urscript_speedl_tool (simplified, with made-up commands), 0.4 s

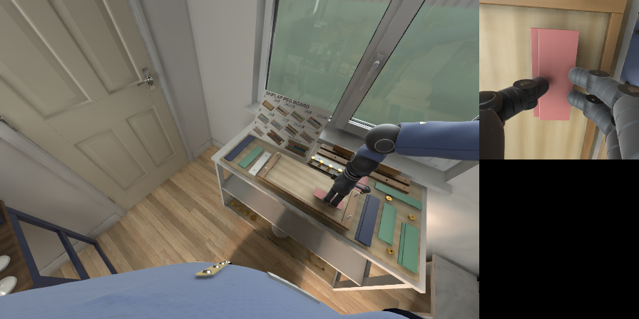R 416 681 346, -1 100 1, -60 0 -80, 22, tips 0 -24 176, 15 21 179, -15 21 178. Base. Camera 1505, 0 76 65, 100 1 0

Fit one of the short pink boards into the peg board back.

speedl(in_tool([0.039, 0.036, 0.000, 0.01, 0.01, 0.00]), a=5)
rq_move(242)
set_thumb([0.000, 0.000, 0.000])
set_index([0.000, 0.000, 0.000])
set_middle([0.000, 0.000, 0.000])
set_base([0.000, 0.000, 0.002])
